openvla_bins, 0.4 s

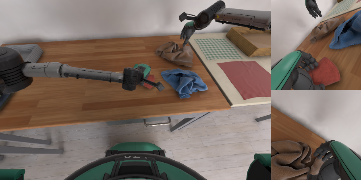R 298 -307 613, 1 47 88, 7 -88 47, 50, tips 15 15 125, 21 79 125, 4 79 125, -13 80 122, -28 82 110. L 51 -60 539, 8 33 94, -38 88 -28, 49, tips 15 -15 124, 21 -79 126, 4 -79 126, -13 -80 122, -28 -81 109. Base. Head 0 49. Camera 1265, 0 -55 -84

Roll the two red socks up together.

128 128 128 128 128 128 133 128 128 128 128 128 128 128 128 128 128 128 128 128 128 128 128 133 136 128 129 129 132 128 128 128 128 128 128 128 128 128 128 128 128 128 128 128 128 128 128 128 128
